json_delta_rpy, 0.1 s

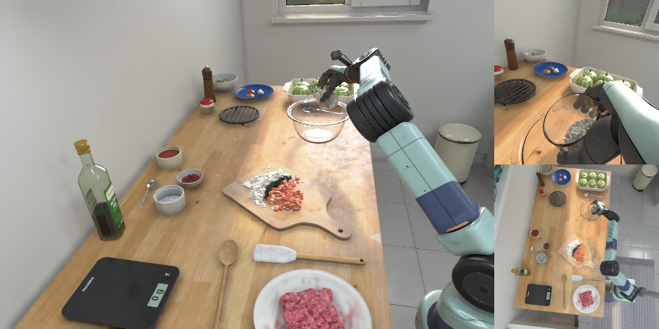R 383 -660 1080, 57 -12 -82, 14 -96 24, 66, tips 15 7 124, 21 87 125, 4 89 125, -12 88 122, -27 84 109. Camera 348 559 1556, 22 -81 -54, -97 -22 -6

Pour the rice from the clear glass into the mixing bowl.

{"arm": {"position": {"x": -10.6, "y": -16.7, "z": -1.4}, "rotation": {"roll": -1.6, "pitch": 2.6, "yaw": -0.7}, "grip": 0.54}}
